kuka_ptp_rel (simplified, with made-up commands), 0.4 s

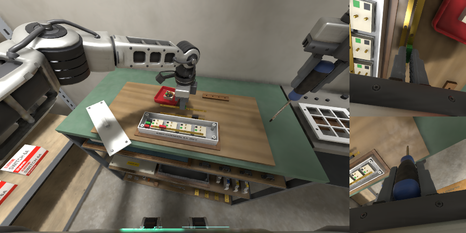R joints 113 70 -90 112 -74 107 -107, 370 -315 264, 0 0 -100, -47 -88 0, 29. L joints 93 1 -106 66 -81 76 143, 490 -34 70, 0 0 -100, 98 -19 0, 8. Torso joints 461. Base. Head 0 50. Camera 117 0 449, 64 0 -77, 0 -100 0

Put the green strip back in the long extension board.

R: PTP_REL {A1 -0.04, A2 0.01, A3 -0.02, A4 -0.08, A5 -0.03, A6 -0.02, A7 -0.09}
R: GRIP(0.0)
L: PTP_REL {A1 3.26, A2 8.20, A3 -1.31, A4 23.90, A5 -2.96, A6 -2.85, A7 15.36}
L: GRIP(0.0)
